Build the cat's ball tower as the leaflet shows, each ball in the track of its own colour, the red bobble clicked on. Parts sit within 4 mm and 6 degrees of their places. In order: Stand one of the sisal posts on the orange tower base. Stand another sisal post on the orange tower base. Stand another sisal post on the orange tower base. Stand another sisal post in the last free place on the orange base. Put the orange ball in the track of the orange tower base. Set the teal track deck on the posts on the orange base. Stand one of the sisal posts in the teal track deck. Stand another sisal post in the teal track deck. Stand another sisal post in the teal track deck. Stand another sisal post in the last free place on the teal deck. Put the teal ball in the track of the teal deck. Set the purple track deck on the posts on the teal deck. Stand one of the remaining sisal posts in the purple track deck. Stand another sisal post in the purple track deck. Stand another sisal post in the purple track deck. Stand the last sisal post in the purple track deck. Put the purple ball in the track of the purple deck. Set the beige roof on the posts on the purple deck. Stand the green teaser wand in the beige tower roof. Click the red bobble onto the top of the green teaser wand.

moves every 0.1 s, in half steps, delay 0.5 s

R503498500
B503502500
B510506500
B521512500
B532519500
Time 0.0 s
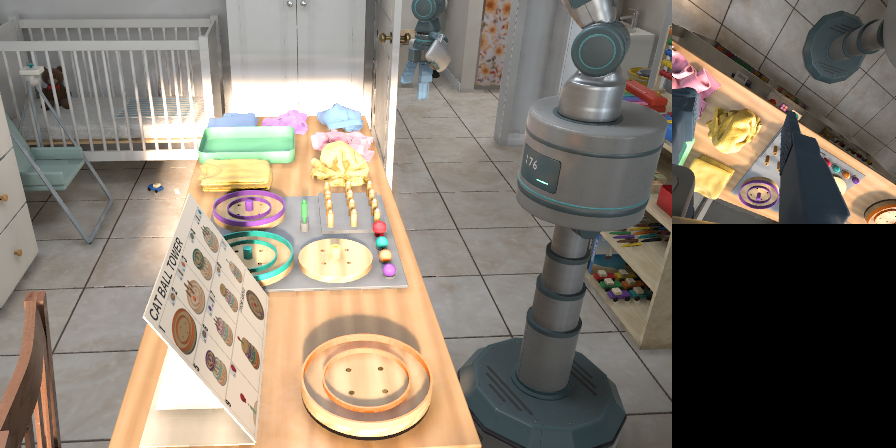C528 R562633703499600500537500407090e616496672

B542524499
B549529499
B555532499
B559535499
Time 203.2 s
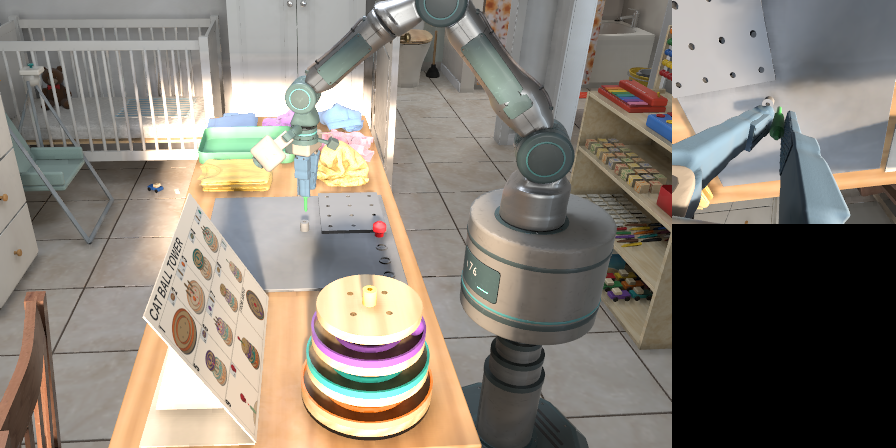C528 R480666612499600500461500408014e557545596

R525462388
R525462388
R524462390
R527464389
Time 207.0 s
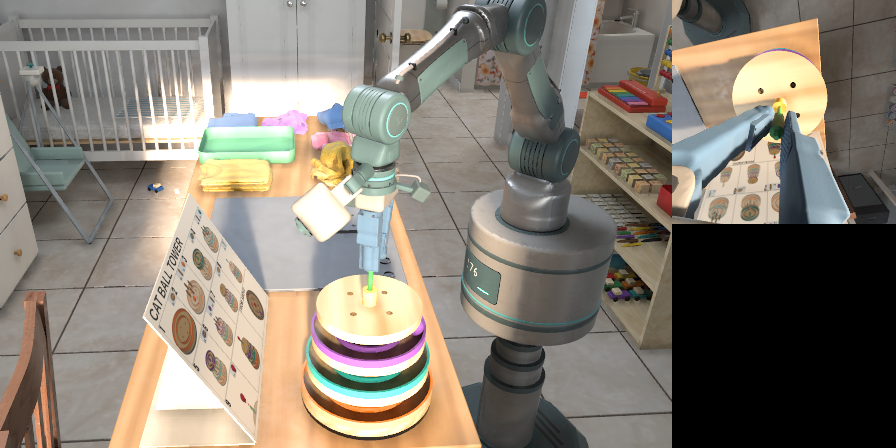C528 R510634473501600499460499408014e573548541

R502508504
R502508504
R500508503
R500508503
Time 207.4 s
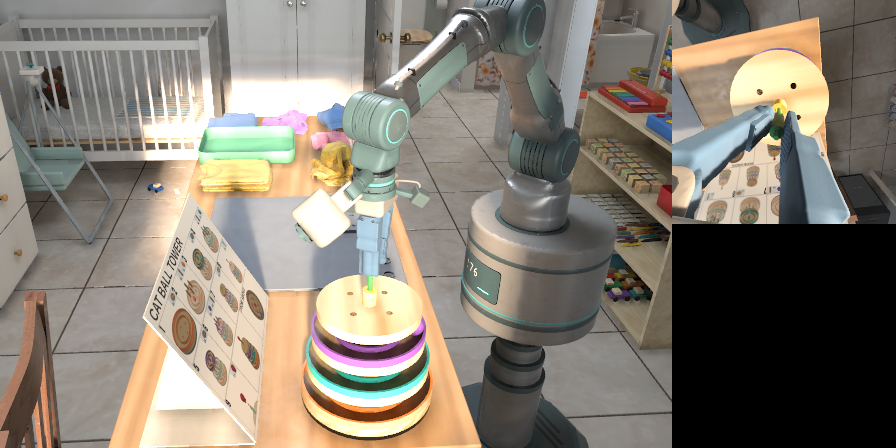C528 R510636472501600499460499408014e573549540

hold
hold
R503500502500498500511
hold
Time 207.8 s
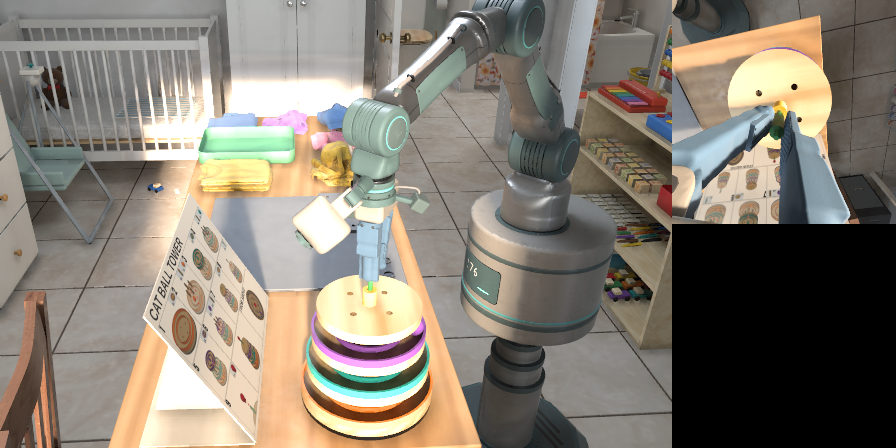C528 R510639473501600499460499408014e572549540

hold
hold
R500494503
R499482502
R500468500
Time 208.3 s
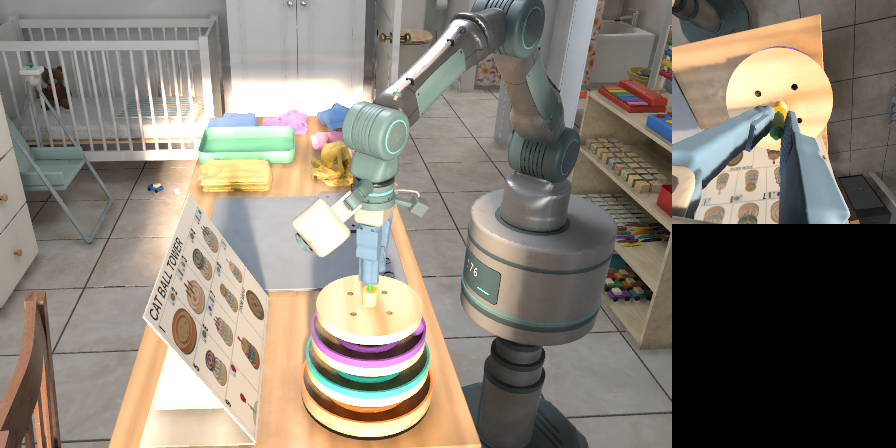C528 R510639473500600499461499408016e572550540

R500444500
R501426508500500500525
R506436542
R510464583
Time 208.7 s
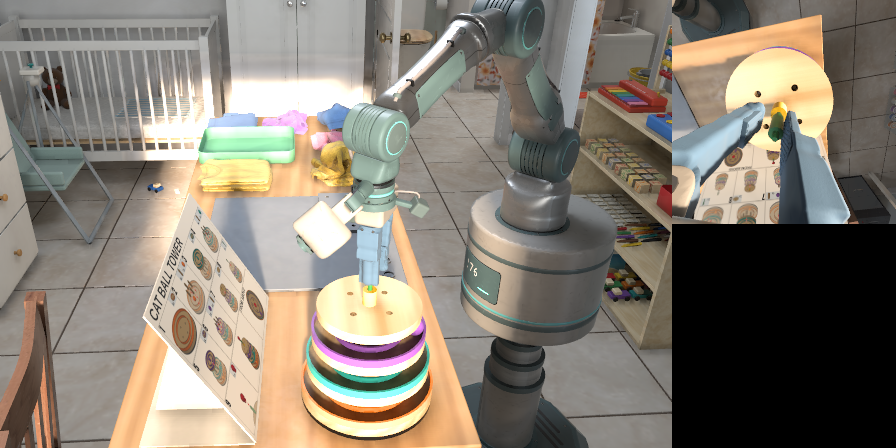C528 R510640473501600499461499408025e572549540

R511496607
R512518613
R513534611
R513538608
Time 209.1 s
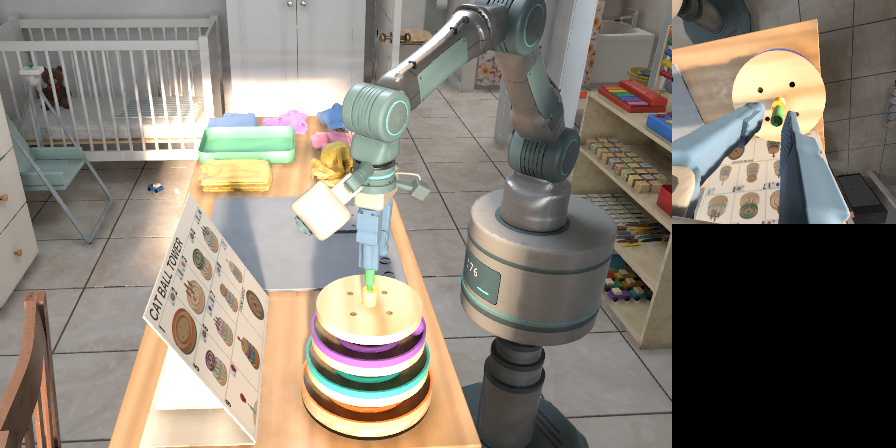C528 R509628473500600499461499408033e574546543

R513538608
R513538608
R513538608
R513538608
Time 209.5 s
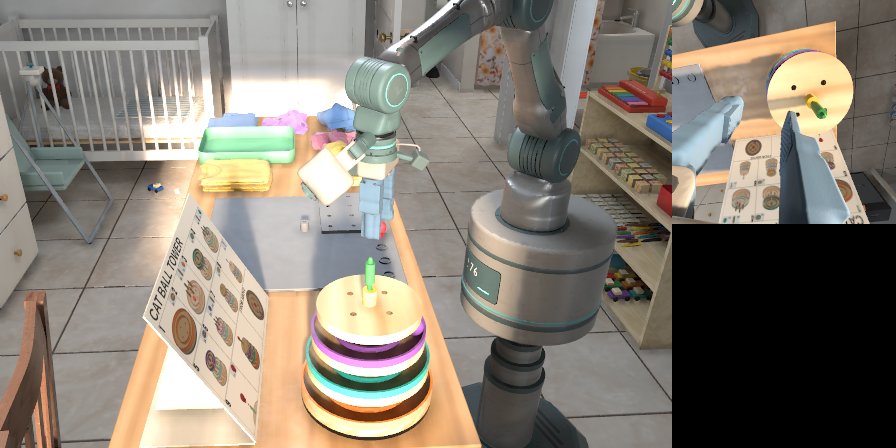C528 R512629494500600499461499408050e580538556

R513538608
R514538607
R514538607
R514538607
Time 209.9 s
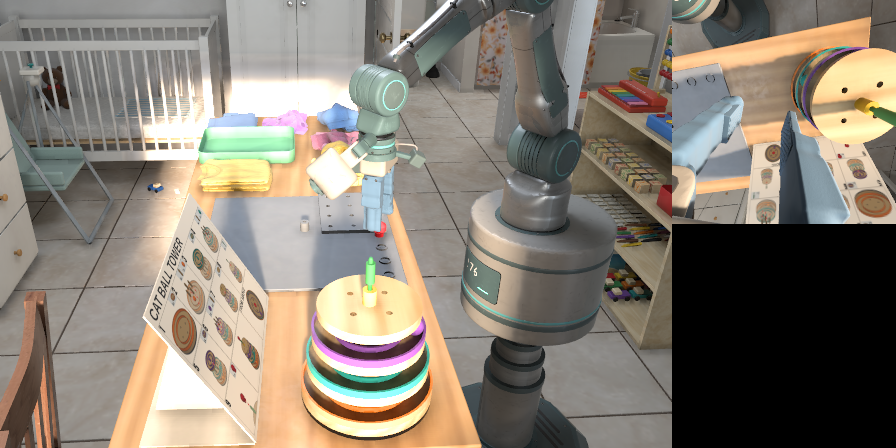C528 R514637515500600498461499408050e585533566

R513538608
R513540608
R514540607
R513538605
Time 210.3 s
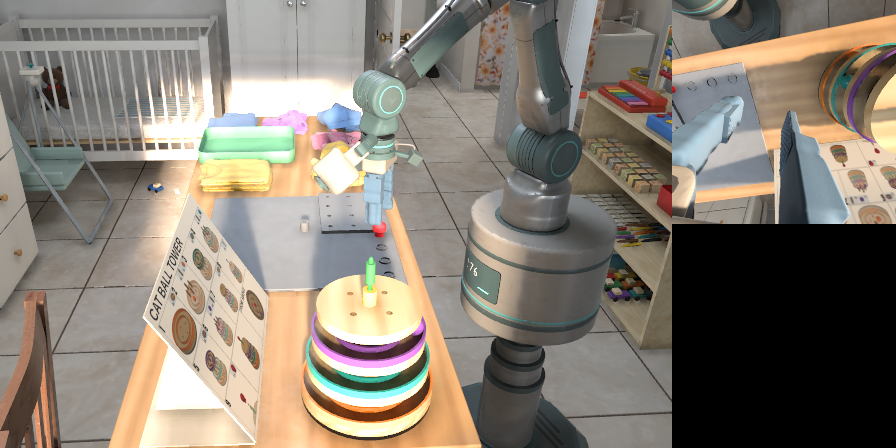C528 R517646537500600498461499408050e588531574

R513538605
R513538605
R513540605
R513540605
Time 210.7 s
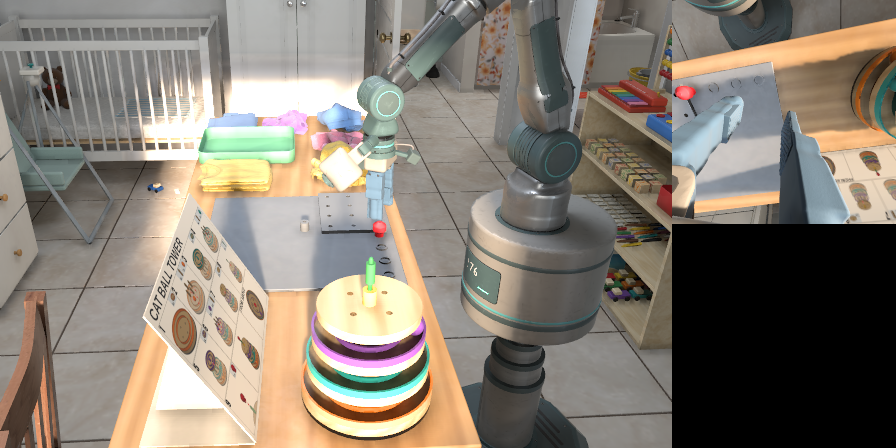C528 R519654558500600498461498408050e589530580

R513542605
R513544605
R511552597
R512558587
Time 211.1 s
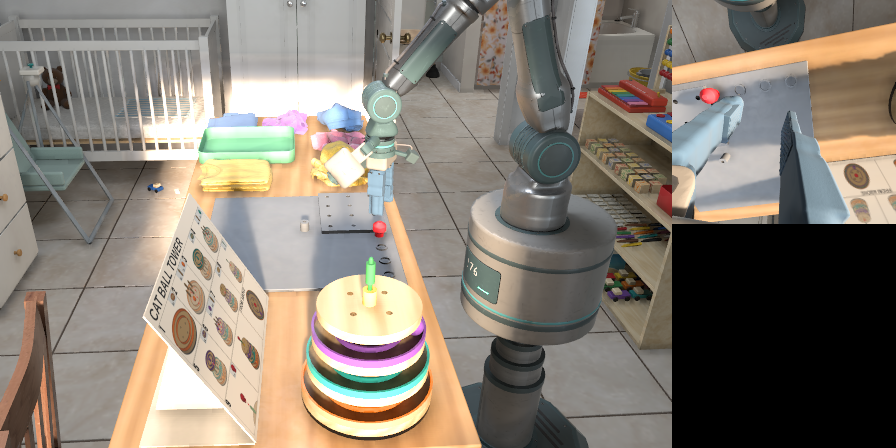C528 R522663580500600498460498408050e587530586

R507562563
R505558539
R503546515
R502530504
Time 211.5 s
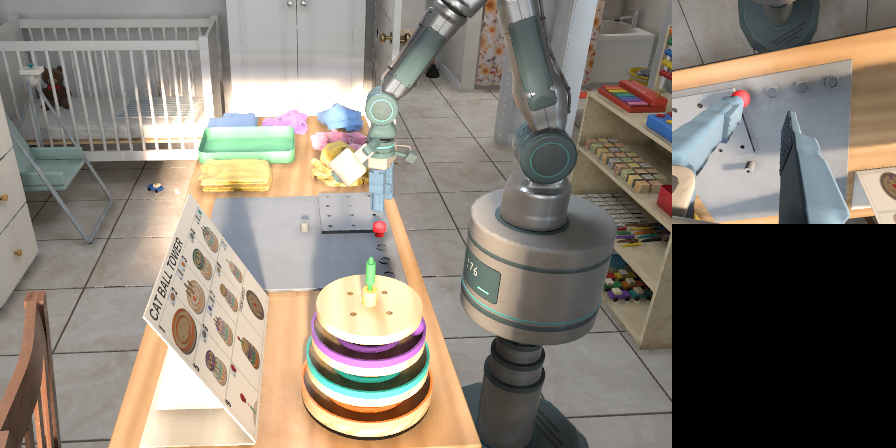C528 R524672601500600499460498408050e580533594

R501514498
R501504498
hold
hold
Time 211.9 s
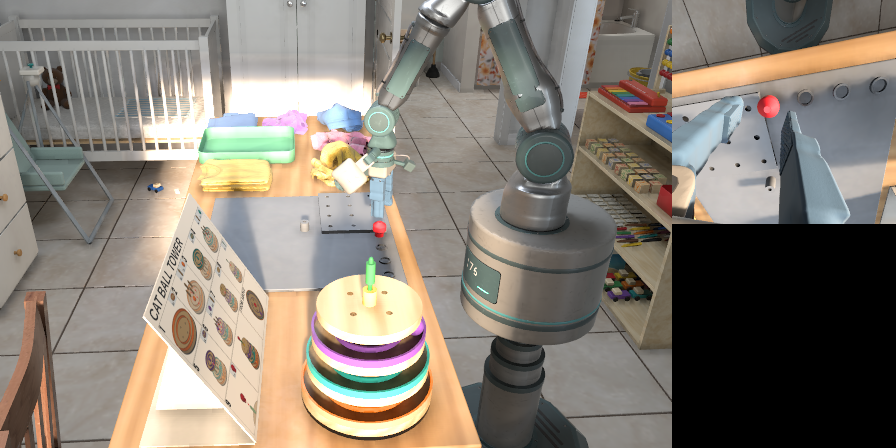C528 R525684613500600499460499408050e569538601

hold
R501502498
R502514501
R502524501
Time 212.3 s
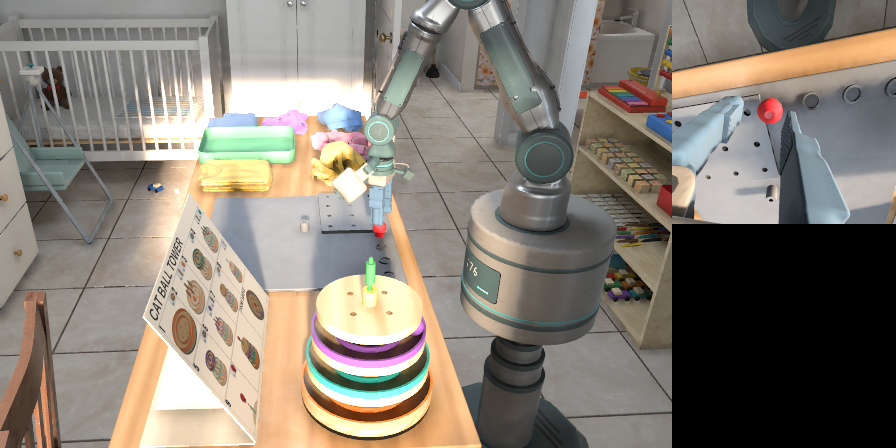C528 R525688613500600500460500408050e567539601

R502532501
R503532500500500500493
R504526501
R504514501
R503504502
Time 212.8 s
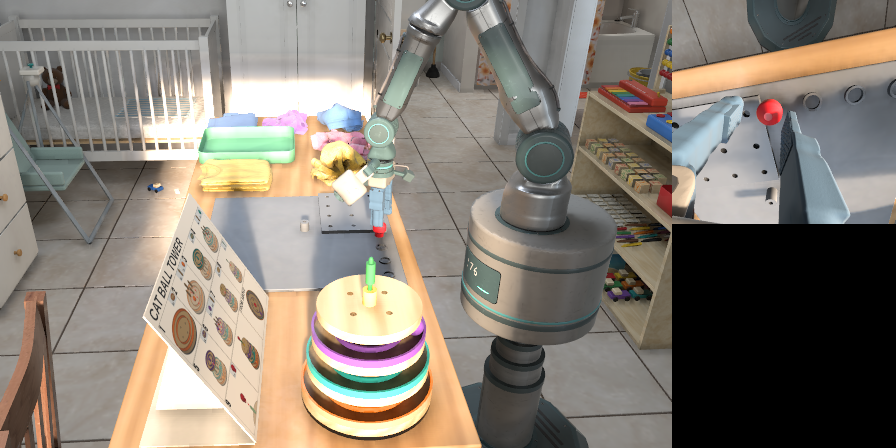C528 R525690613500600500460500408050e566540601

R503500500502500501480
R503500500
R503500500500500500500
hold
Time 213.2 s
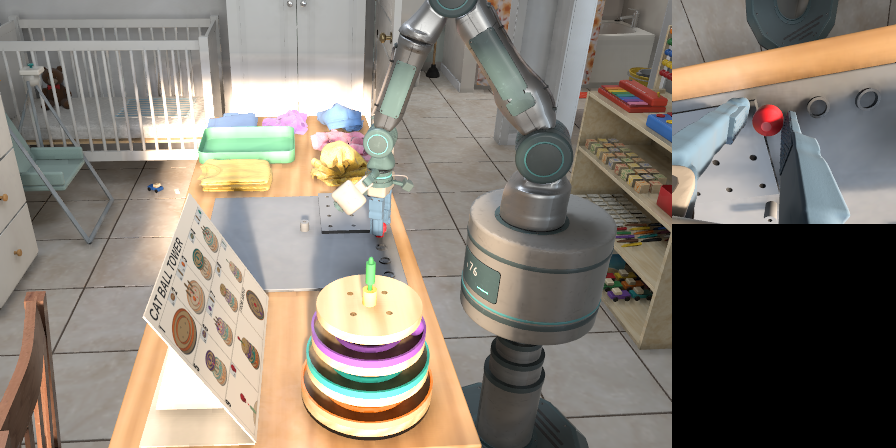C528 R525696614500600500460500408043e560544603

hold
hold
R501492498
R501478496
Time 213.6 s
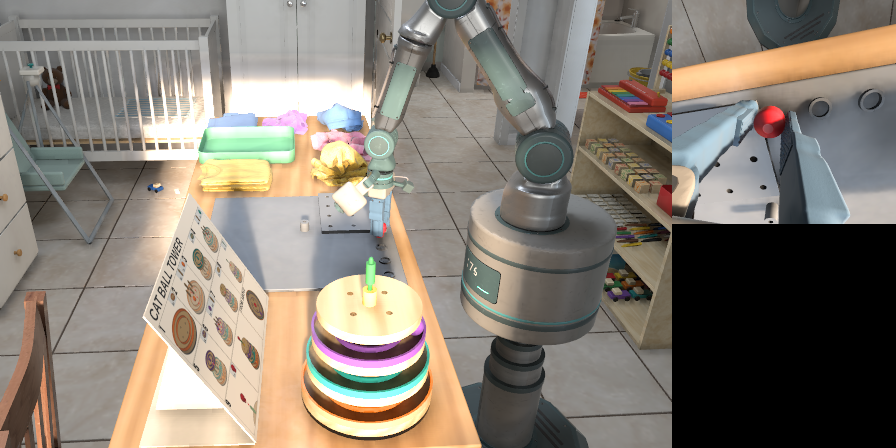C528 R526696614500600500460500408033e560544603

R501458486
R498438466
R497428442
R494428420
R490434404
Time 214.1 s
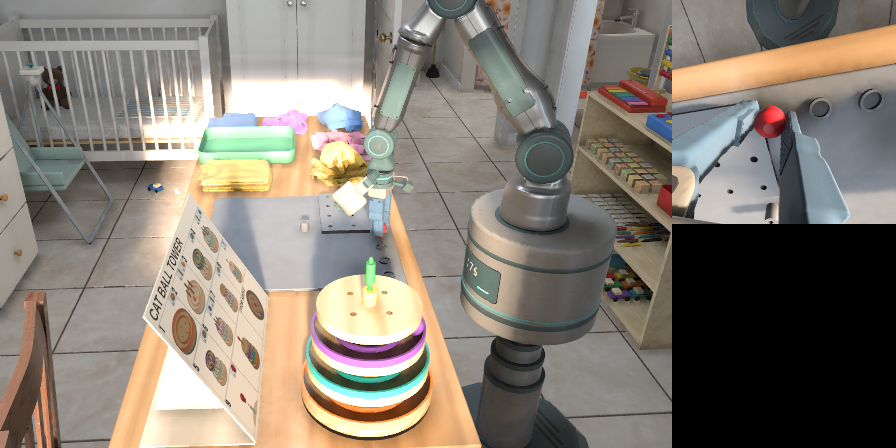C528 R525696614500600500460500408033e561543603

R489440396
R489442393
R490444391
R490446391
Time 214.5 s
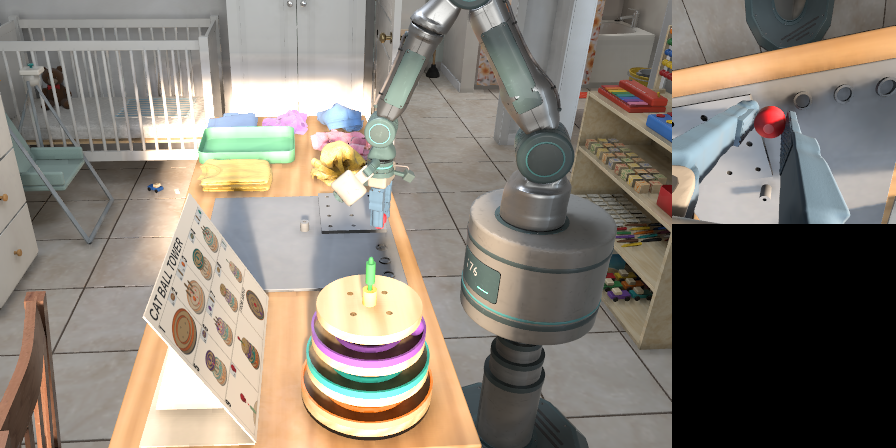C528 R525684606500600501460500408033e572536595

R489446393
R487446392
R487446392
R488446390
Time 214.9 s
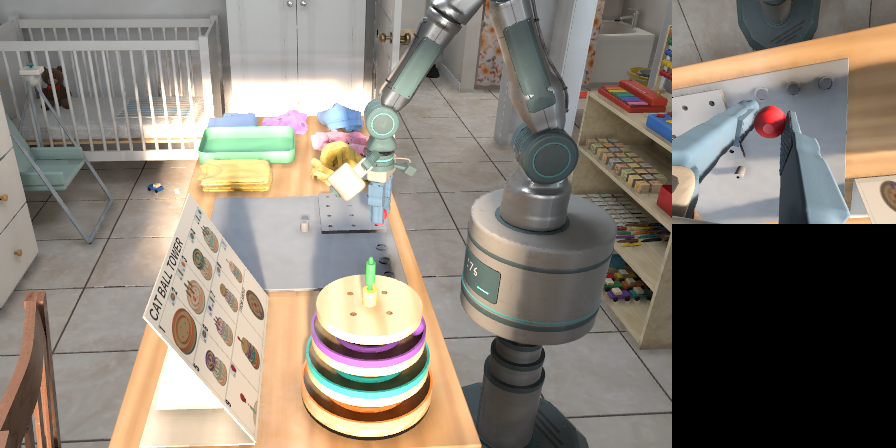C528 R522672585500600501460501408033e581532585

R487446392
R487446392
R487446392
R487446392
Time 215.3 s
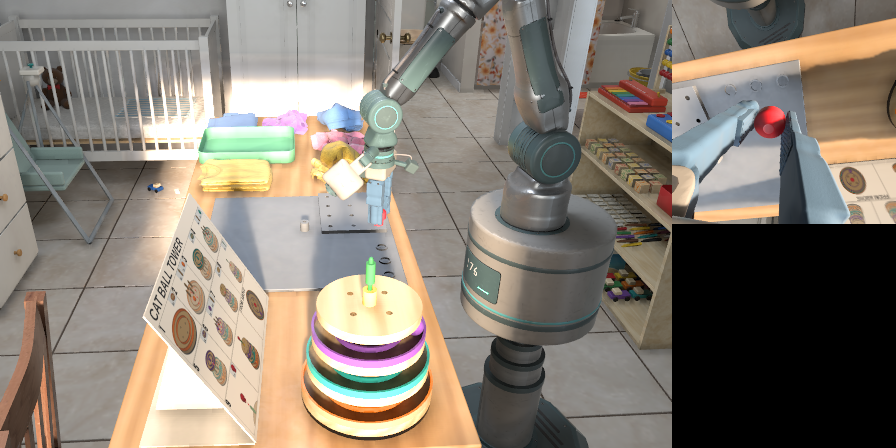C528 R519661563500600501460501408033e586531579

R489446393
R489446393
R489446393499500502500
R489446393
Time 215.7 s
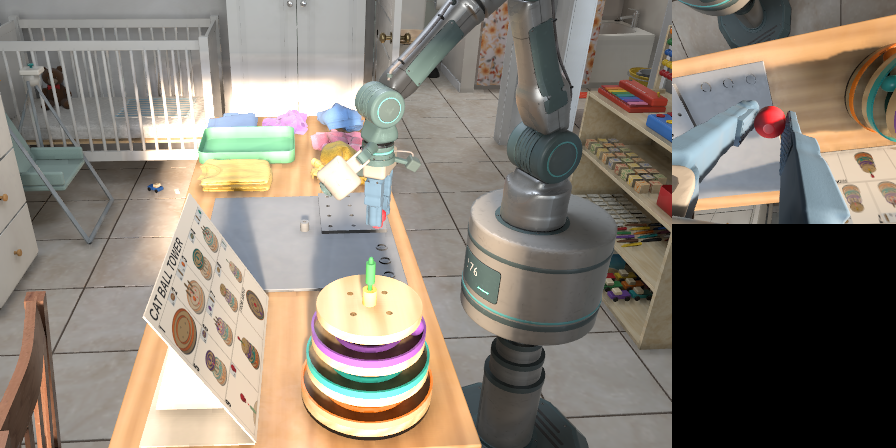C528 R517650541500600500461500408033e587531573

R489446393
R487446395
R489448396
R489450396
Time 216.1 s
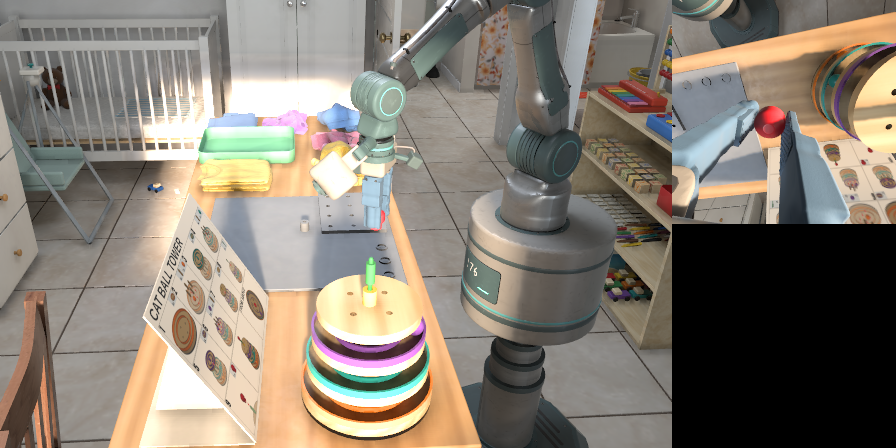C528 R514641522500600500461500408033e585533567

R489456396
R489470403
R492494418
R495512444
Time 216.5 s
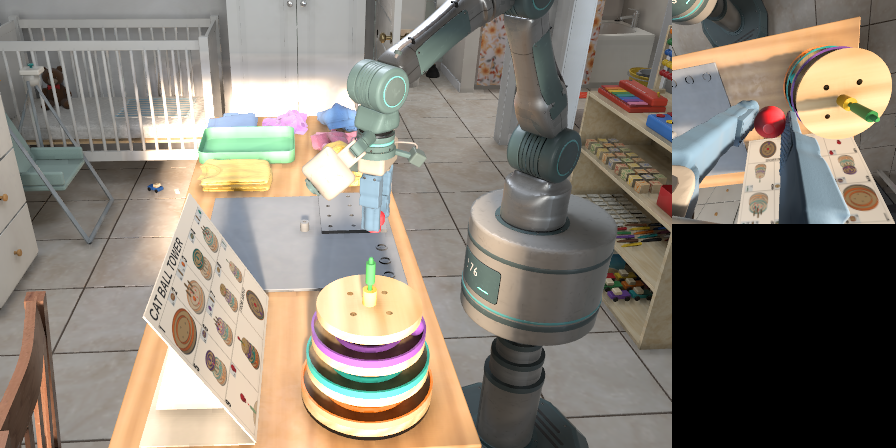C528 R511629497500600500461500408033e580538555

R498520473
R499518494
hold
hold
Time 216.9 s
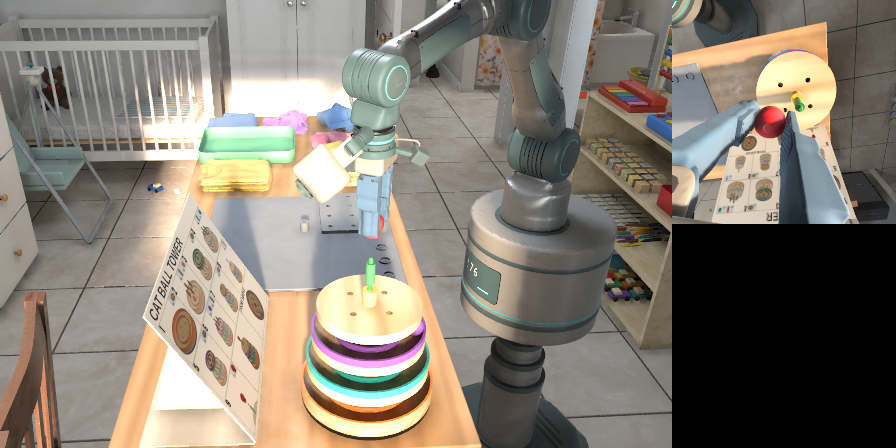C528 R509621476500600500461501408033e574547542

hold
hold
R504500505500502500500
R504504505
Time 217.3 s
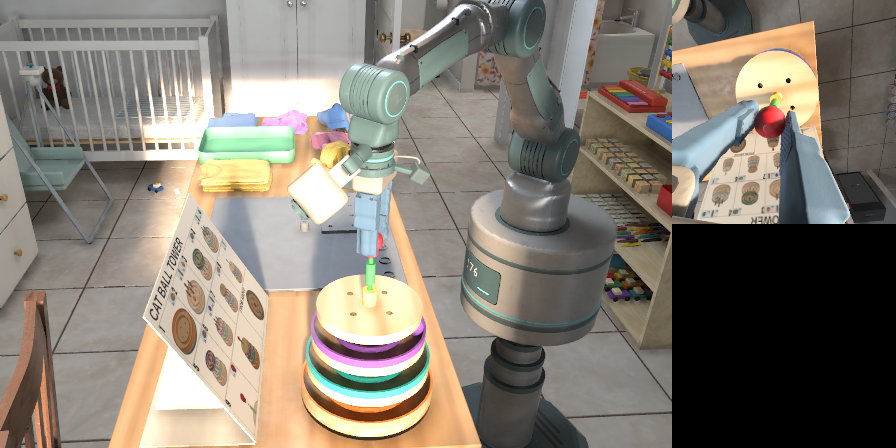C528 R508625471500600500461500408033e572549540

R504506505
R502508504
R500508503
R500506503
hold
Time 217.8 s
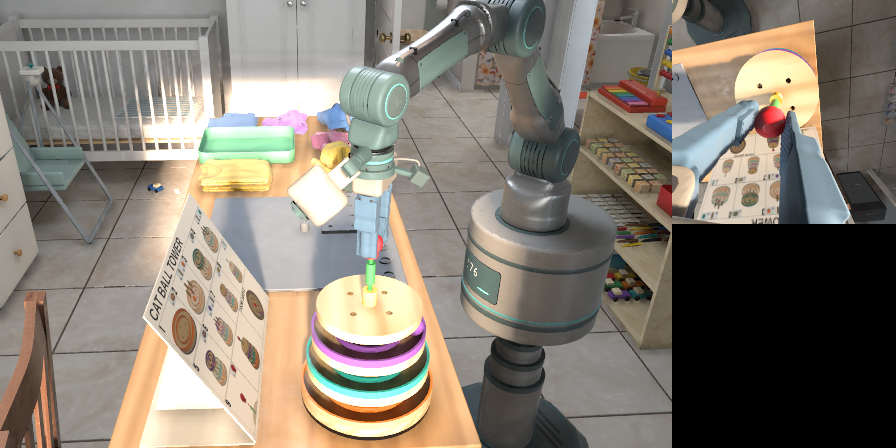C528 R508626471500600500460500408033e573549540

hold
hold
R503498502
R503502502
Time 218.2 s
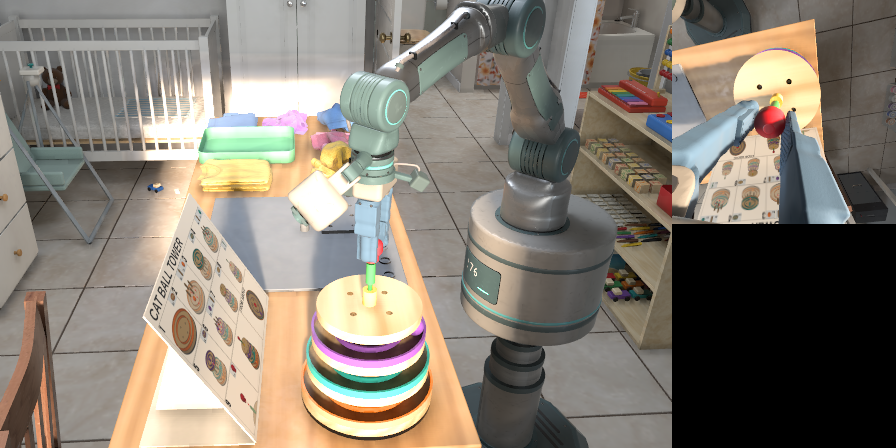C528 R508628471500600500460500408033e572549540

R502508501
R500514503
R500522503
R502528504
R500534503
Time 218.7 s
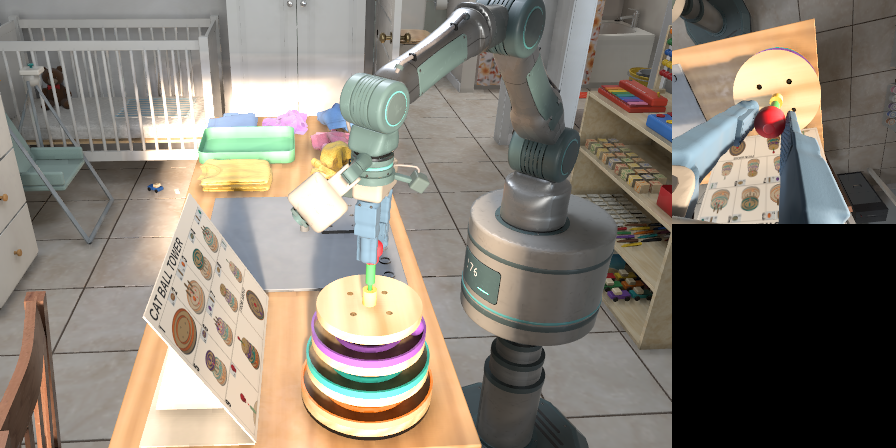C528 R509628471500600500460500408033e572549540

R500536503
R500538503
hold
hold
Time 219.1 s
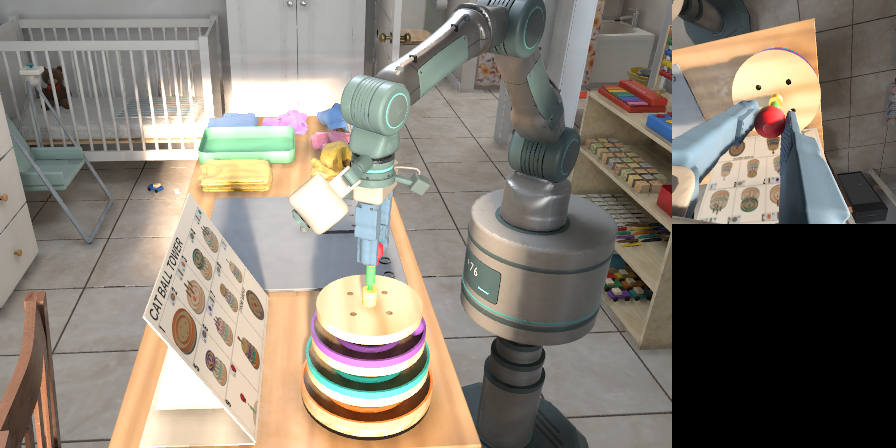C528 R509629471500600500460500408032e572550539

R502526504
R502516504
R502506504
R502498504497500500510
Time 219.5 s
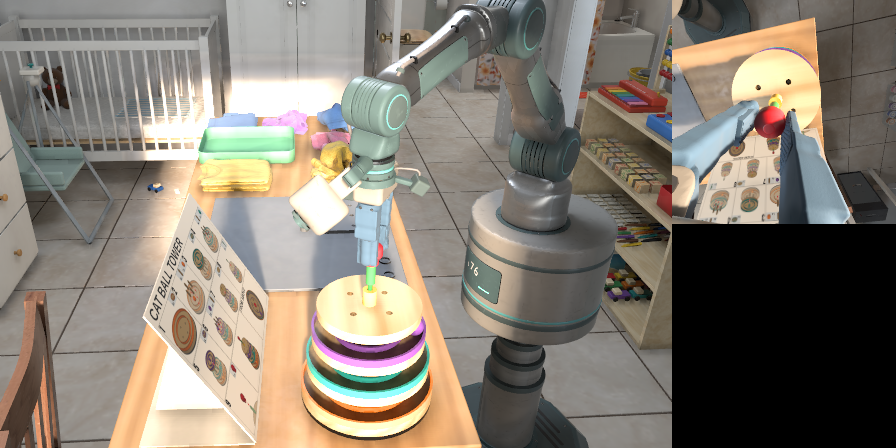C528 R509629471500600500460500408032e572550539

R502496504
R502496504499500502503
hold
R502496501500500500500
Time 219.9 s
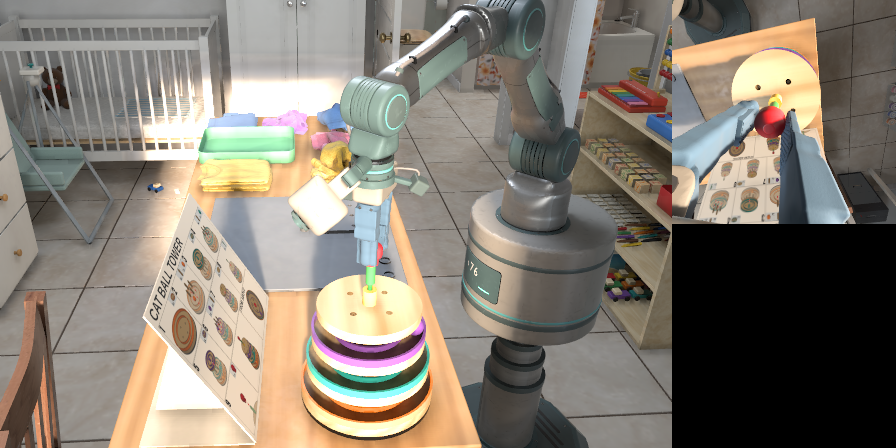C528 R508629471500600500460500408032e572550539

R502496501
hold
hold
hold
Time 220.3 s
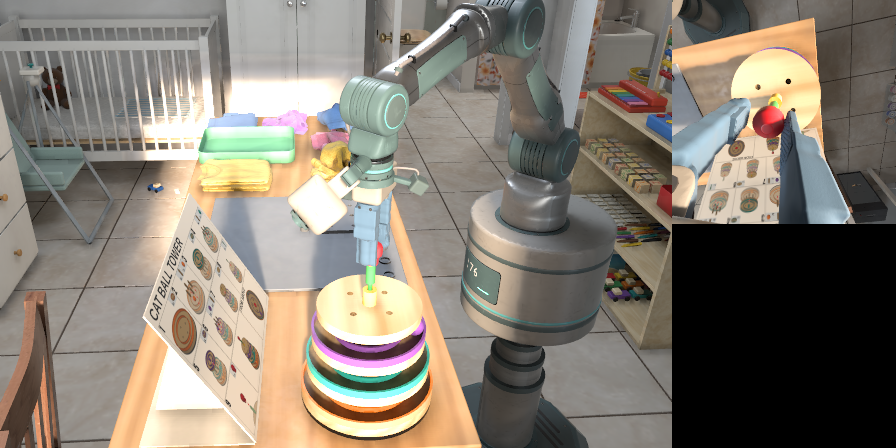C528 R508629471500600499460499408036e572549540

hold
R500498503500500500508
R500498500
R500496500500500500514
R502486501
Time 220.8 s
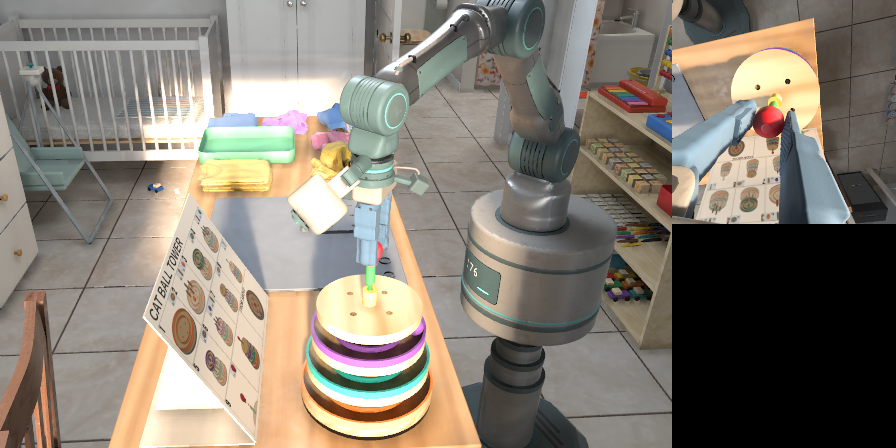C528 R508629470500600499460499408036e572550539

R500470503500500500540
R500448503
R502432504
R510416510
R520410523
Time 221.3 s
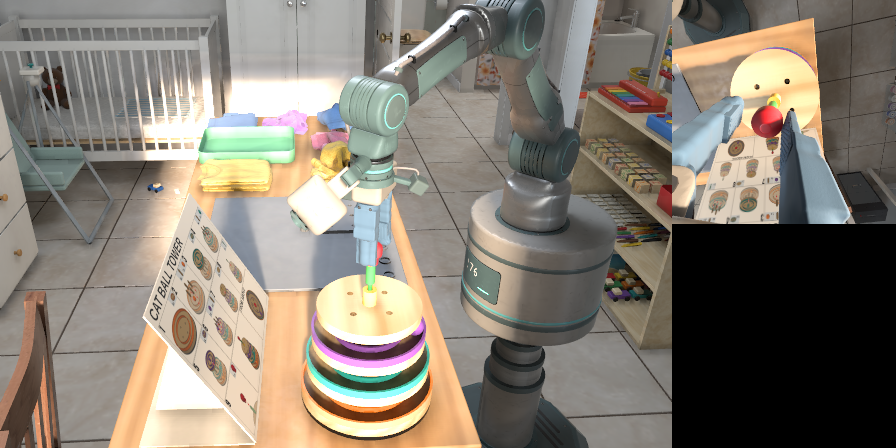C528 R508629470500600500460500408050e572550539

R540426543
R557448564
R565466573
R562474570
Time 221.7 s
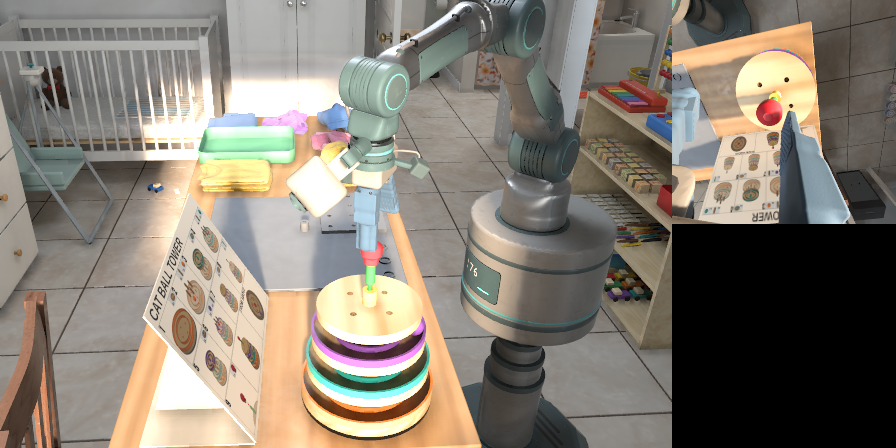C528 R508618470500600500460500408090e573548540

R553482559
R542486547
R530490533
R519492522
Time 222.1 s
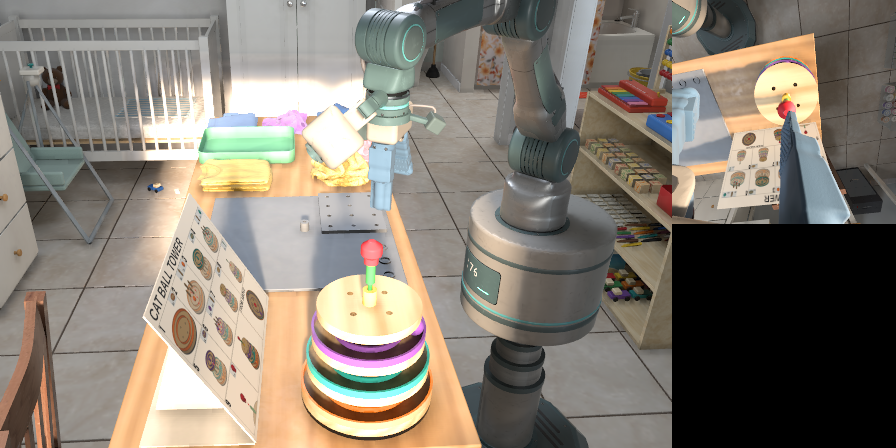C528 R515606477500600499460499408090e580541547

R510494513
hold
hold
hold
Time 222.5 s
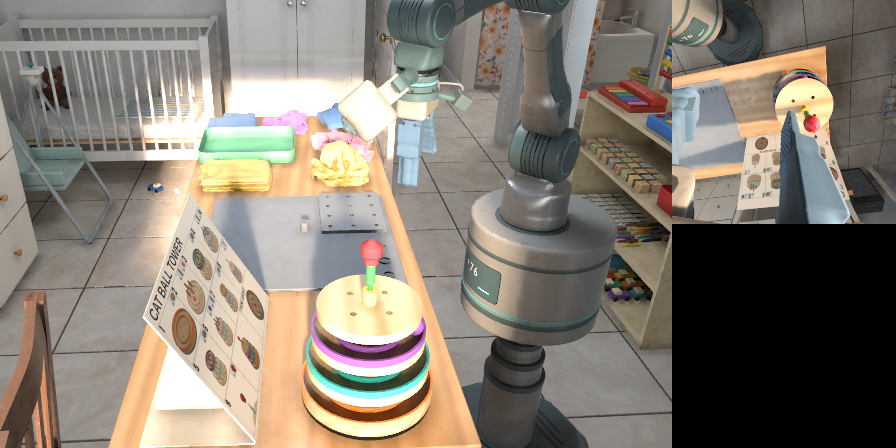C528 R527602490500600499460499408090e591533561

hold
hold
R502496504
R504494505
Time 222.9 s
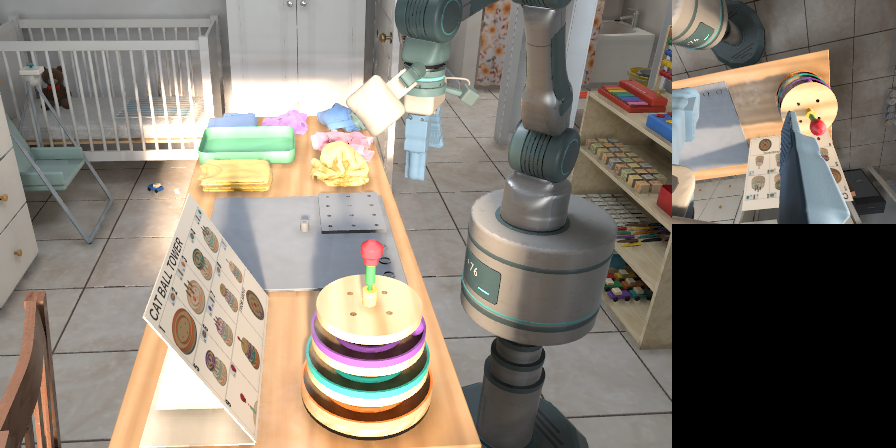C528 R529601492500600500460500408090e592532562

hold
R502496504
hold
hold
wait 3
